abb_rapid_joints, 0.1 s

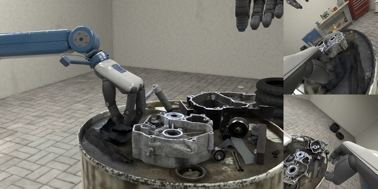R joints 6 112 -2 125 86 -51 43, 598 -470 333, 0 0 -100, 100 0 0, 42, tips 21 35 177, 30 99 178, 6 98 178, -18 99 173, -39 103 155. L joints 60 21 -75 92 78 -56 -24, 653 -142 23, 0 -7 -100, -6 100 -7, 0, tips 21 -55 177, 30 -74 179, 6 -71 178, -18 -70 173, -39 -73 155. Torso joints 443. Camera -121 -595 366, 86 44 -27, 46 -89 0
T_ROB_R: MoveAbsJ [5.8,111.8,-2.2,125.4,85.5,-50.7,42.8], vmax, fine, tool0;
T_ROB_R: g_MoveTo 42.4;
T_ROB_R: Set_thumb [21.4,34.7,176.7];
T_ROB_R: Set_index [29.6,98.6,178.0];
T_ROB_R: Set_middle [5.9,98.4,177.9];
T_ROB_R: Set_ring [-17.6,99.4,172.7];
T_ROB_R: Set_little [-39.3,102.7,155.1];
T_ROB_L: MoveAbsJ [60.0,20.9,-75.1,92.5,78.0,-55.6,-23.9], vmax, fine, tool0;
T_ROB_L: g_MoveTo 0.0;
T_ROB_L: Set_thumb [20.9,-55.4,176.9];
T_ROB_L: Set_index [30.1,-73.7,179.0];
T_ROB_L: Set_middle [5.7,-70.6,177.5];
T_ROB_L: Set_ring [-17.5,-70.4,172.8];
T_ROB_L: Set_little [-39.5,-73.1,155.2];
Set_torso [442.6];

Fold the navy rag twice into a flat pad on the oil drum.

T_ROB_R: Set_thumb [21.4,34.4,176.7];
T_ROB_R: Set_index [29.6,98.5,177.4];
T_ROB_R: Set_ring [-17.6,99.3,172.7];
T_ROB_R: Set_little [-39.2,102.5,155.0];
T_ROB_L: MoveAbsJ [60.2,21.0,-75.2,92.6,77.6,-55.8,-23.7], vmax, fine, tool0;
T_ROB_L: g_MoveTo 5.1;
T_ROB_L: Set_thumb [21.9,-49.0,175.9];
T_ROB_L: Set_index [30.1,-83.2,179.1];
T_ROB_L: Set_middle [5.7,-86.1,178.5];
T_ROB_L: Set_ring [-18.5,-87.0,173.8];
T_ROB_L: Set_little [-41.0,-87.8,156.2];
